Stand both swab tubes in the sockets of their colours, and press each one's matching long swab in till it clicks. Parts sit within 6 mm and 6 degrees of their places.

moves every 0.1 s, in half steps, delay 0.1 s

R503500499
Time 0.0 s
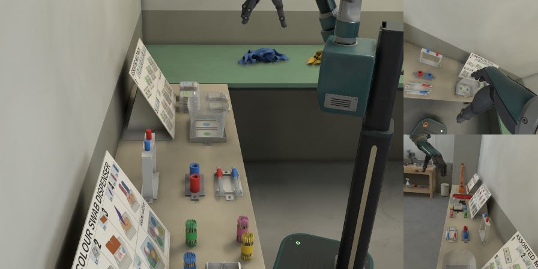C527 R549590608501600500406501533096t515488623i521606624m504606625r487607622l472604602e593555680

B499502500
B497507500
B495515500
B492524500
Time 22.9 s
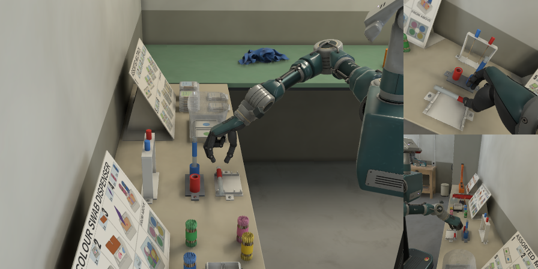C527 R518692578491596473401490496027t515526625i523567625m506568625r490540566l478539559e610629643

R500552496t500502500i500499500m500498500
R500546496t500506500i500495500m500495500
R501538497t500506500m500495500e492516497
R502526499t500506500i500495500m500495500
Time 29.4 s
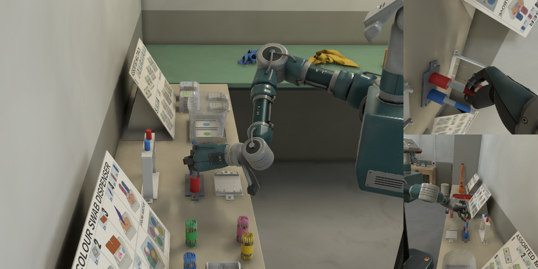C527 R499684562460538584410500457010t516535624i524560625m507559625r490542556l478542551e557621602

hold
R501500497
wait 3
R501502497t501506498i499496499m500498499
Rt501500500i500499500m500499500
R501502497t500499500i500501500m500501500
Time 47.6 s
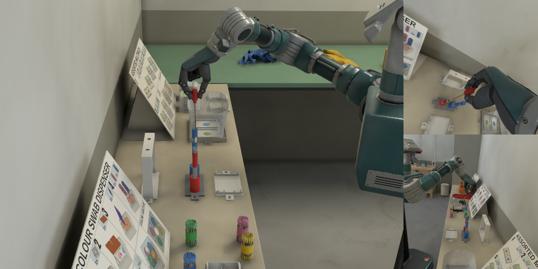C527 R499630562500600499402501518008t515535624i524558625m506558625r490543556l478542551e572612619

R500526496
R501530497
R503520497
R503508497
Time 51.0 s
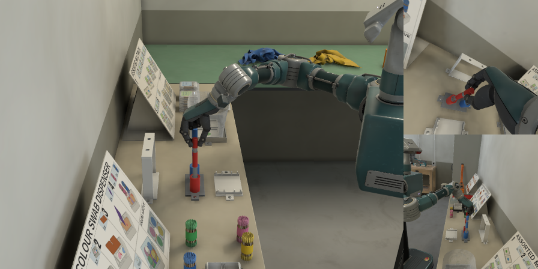C527 R499668563499600496402499518011t514533624i524559626m506559625r490543556l478542551e576634625

Rt500498500i500502500m500503500
Rt500495500i500507500m500506500r500499501l500499501
Rt501492500i500509500m500507500r500499502
Rt501495500m500506500r500498506l500499504
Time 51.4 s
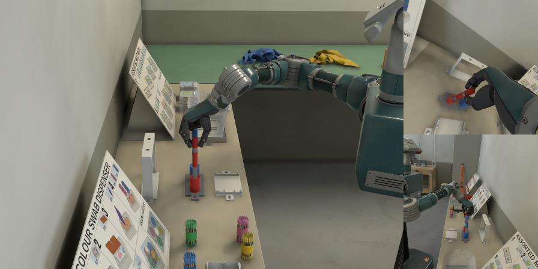C527 R499668563499600496402500518023t514528624i524566626m507565625r490542557l478541551e576634625

Rr500499504
R501496497r500499507l501499506
R501484497r500499505e501484502
R501468497r500499503l501499504e497476497
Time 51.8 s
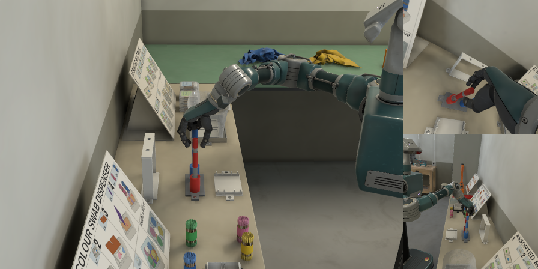C527 R499668563499600496402500518029t515525624i524569626m507569625r490541563l478540557e576633625

R503442497r500500501
R507424497t500497500i499502499m500503500r500500501
R523418497t500491500i499508499m500508500
R538420497t500490500i500509500m500510500
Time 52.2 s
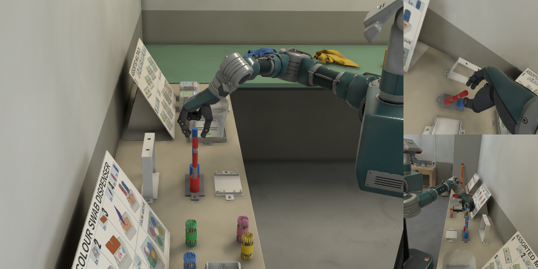C527 R500656563499600496402500518032t515524624i524570625m507571625r490540566l479539559e576626625

R547432497
R548446499
R539462499i500501500
R529474496
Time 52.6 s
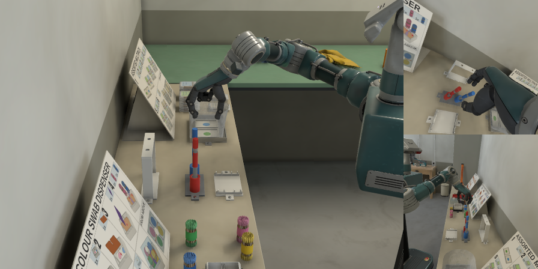C527 R509643563499600496402499518049t515515624i524578625m507579625r490540566l479539559e579621627

R516486496
hold
hold
hold
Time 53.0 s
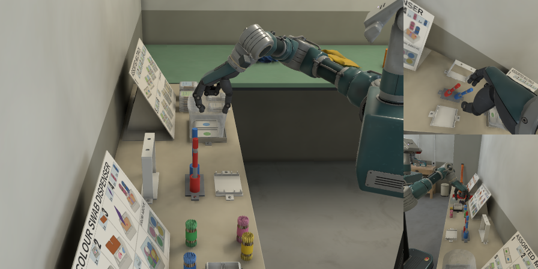C527 R512640563499600496402500518049t515515624i524579625m507579625r490540566l479539559e580620627

R501498497
hold
hold
hold
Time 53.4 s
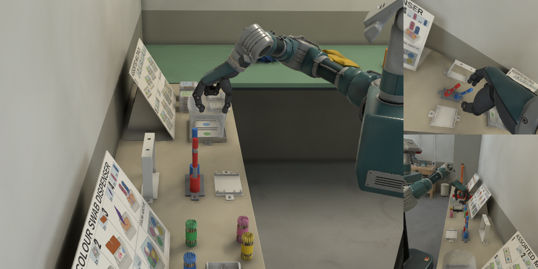C527 R512640563499600496402500518049t515515624i524579625m507579625r490540566l479539559e579620627

hold
hold
hold
hold
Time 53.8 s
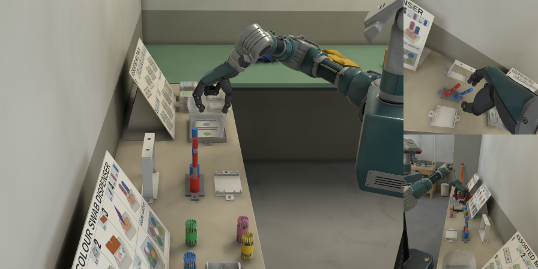C527 R512640563499600496402500518049t515515624i524579625m507579625r490540566l479539559e579620627

done
